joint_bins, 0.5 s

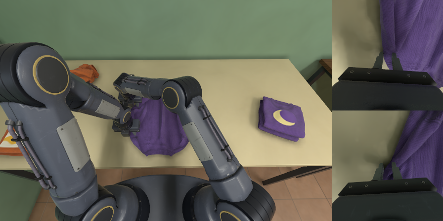R joints -37 77 6 53 -36 57 57, 558 179 21, 24 0 -97, 0 -100 0, 24. L joints -28 33 -25 127 -24 18 29, 381 173 19, 14 0 -99, 0 -100 0, 24. Torso joints 476. Base. Head 0 54. Camera 45 1 680, 58 0 -81, 0 -100 0

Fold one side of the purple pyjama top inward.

129 126 127 132 128 127 129 15 123 130 127 128 129 128 132 12 128 128 128 128 128 128
